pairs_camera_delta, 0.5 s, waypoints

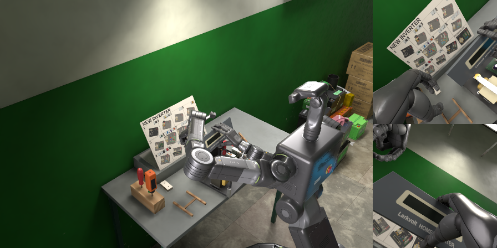R 168 76 1892, -76 4 65, -32 -89 -32, 96, tips 15 -1 126, 22 114 121, 3 109 125, -12 110 120, -28 113 96. L 33 118 1707, 17 89 42, 57 26 -78, 28, tips 15 -27 124, 24 -69 125, 6 -70 125, -10 -40 66, -22 -39 59. Base. Camera 1375, -1 -82 -57

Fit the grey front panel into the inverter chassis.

R: position x=+1 y=-1 z=+1 rotation rx=+0.0 ry=-0.1 rz=+0.0 grip=-13 thumb thumb_x=-1 thumb_y=+22 thumb_z=+2 index index_x=+0 index_y=-4 index_z=+2 middle middle_x=+0 middle_y=-11 middle_z=+1 ring ring_x=+1 ring_y=-5 ring_z=+1 little little_x=+0 little_y=+1 little_z=+0 | L: position x=+77 y=-103 z=+123 rotation rx=-5.6 ry=-10.4 rz=-11.1 grip=+4 thumb thumb_x=+0 thumb_y=+4 thumb_z=+0 index index_x=+0 index_y=-1 index_z=+0 middle middle_x=+0 middle_y=-1 middle_z=+0 ring ring_x=+0 ring_y=+0 ring_z=+0 little little_x=+0 little_y=+0 little_z=+0
